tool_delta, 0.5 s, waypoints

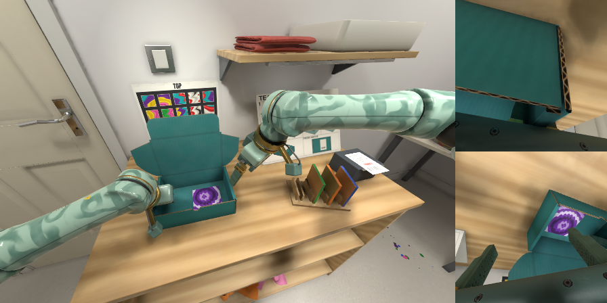R 56 302 325, -27 93 26, -68 1 -73, 110. L -218 424 310, -12 85 52, -97 0 -23, 9. Base. Head -15 36. Camera 445, 0 59 81, 100 0 0

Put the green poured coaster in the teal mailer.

R576410474485497466500 L501501503500498500499 B500500500
